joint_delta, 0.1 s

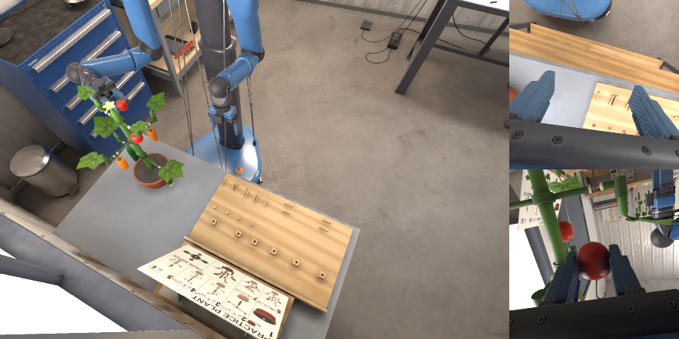R joints 23 -6 115 84 -103 -72, 417 -124 375, 22 96 -17, -97 22 1, 38. L joints 0 -24 136 0 -112 0, 275 216 225, 0 0 -100, 0 100 0, 94. Torso joints 825. Base. Camera 900 612 1158, -45 -20 -87, -37 93 -2

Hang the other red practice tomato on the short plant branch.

R477515439474534452462
